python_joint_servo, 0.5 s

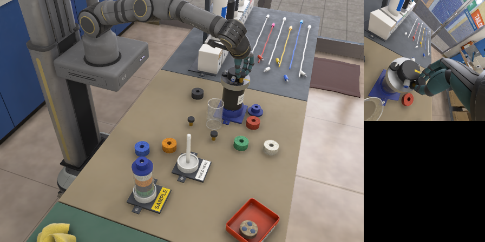R joints 7 60 -19 36 54 84 -89, 627 -22 202, 0 0 -100, 37 93 0, 20, tips 13 22 104, 18 55 106, 4 55 105. Torso joints 520. Base. Camera 783 -994 830, -27 70 -66, 93 37 1
arm.servo_j([0.115, 1.056, -0.339, 0.624, 0.942, 1.467, -1.560])
arm.gripper.move(0.020)
arm.move_thumb(0.013, 0.022, 0.104)
arm.move_index(0.018, 0.055, 0.106)
arm.move_middle(0.004, 0.055, 0.105)
torso.move(0.520)
base.move(0.000, 0.000, 0.000)

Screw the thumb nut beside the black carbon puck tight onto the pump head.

arm.servo_j([-0.127, 0.745, -0.510, 1.221, 1.003, 0.974, -1.267])
arm.gripper.move(0.003)
arm.move_thumb(0.014, 0.033, 0.102)
arm.move_index(0.017, 0.045, 0.103)
arm.move_middle(0.004, 0.051, 0.104)
